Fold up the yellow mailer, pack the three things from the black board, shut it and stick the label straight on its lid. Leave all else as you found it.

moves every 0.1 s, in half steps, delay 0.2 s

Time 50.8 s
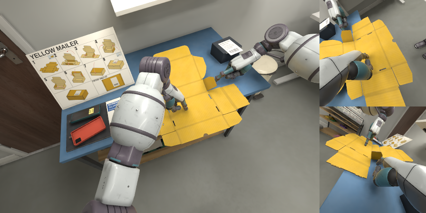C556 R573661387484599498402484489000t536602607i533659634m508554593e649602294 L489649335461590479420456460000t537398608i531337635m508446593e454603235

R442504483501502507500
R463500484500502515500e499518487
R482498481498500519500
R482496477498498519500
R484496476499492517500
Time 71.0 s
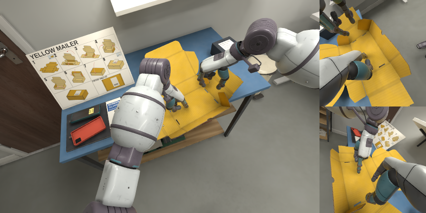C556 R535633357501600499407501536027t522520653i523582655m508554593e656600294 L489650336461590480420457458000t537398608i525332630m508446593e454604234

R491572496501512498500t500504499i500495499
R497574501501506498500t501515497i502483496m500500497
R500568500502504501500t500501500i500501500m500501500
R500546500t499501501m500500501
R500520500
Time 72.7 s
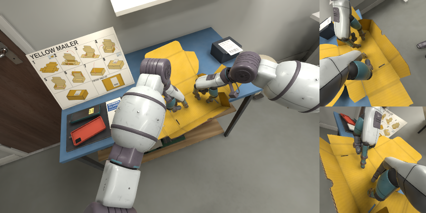C556 R532655356500600500414500550012t521534653i523579654m509554593e652611286 L489649336461590480421456457000t537398608i525332629m508446593e454604234

Rt501502500
Ri499506501
L499516497
R502536501 L499494497
Ri499506502 L495472498
L471470492496500505500i505503503
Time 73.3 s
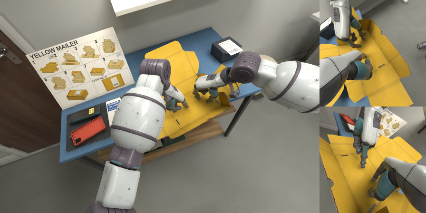C556 R532655356500600500414500550012t521535653i523580654m509554593e652611286 L489650336461590480421457457000t537398608i525332629m508446593e454604234

Ri499507502 L444480484500494496500i500499499
Rt501502500 L424498473502490490500
Ri498508502 L423500472505490489500
Ri498509502 L424502473505490489500
L422502474505492489500
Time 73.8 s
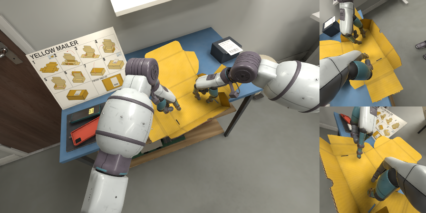C556 R532655356500600500414500550012t521534653i523579655m509554593e652611286 L478644331464591479421458455000t537398608i531336634m508446593e448603230

L411506483505496489500
Rt501502500i498510502 L398508492504500491500
Ri498511501 L391512500504502491500
L394512503505502493500
Ri498511501 L416516522504500495500
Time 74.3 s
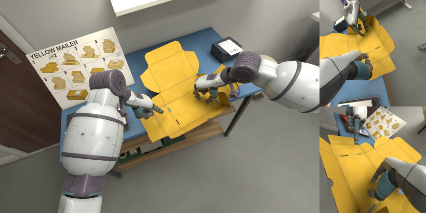C556 R532654356500600500414500550012t521534653i523579655m509554593e652611286 L457645326473595482420468450000t537398608i531336633m508446593e439601218

Ri498511502 L440520541
Ri498511502 L457526553
L460524552
L473518536
Ri498512502
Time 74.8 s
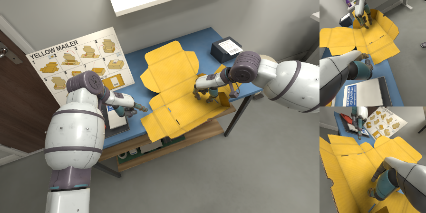C556 R532655356500600500413500550012t521535653i523580654m509554593e652611286 L440648333477596484418472450000t537398608i531336633m508446593e437597221

Rt502501499
hold
hold
R500536500i498513502
hold
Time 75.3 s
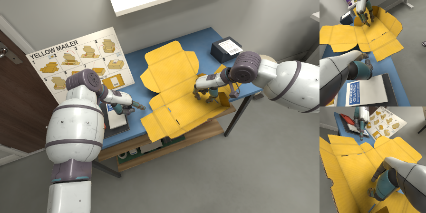C556 R532655356500600500414500550011t522536653i523580654m509554593e652611286 L437649336476596485419472449000t537398608i531336633m508446593e439596225

Rt499501500i499503501m500500499 L497508507
Rt500506499i501496499m500500497 L497510507
Rt500510498i501491498m500499496
Rt500511498i501490498m500500496
Ri501491498m500500496
R507536494t500503499i501495499m500500496
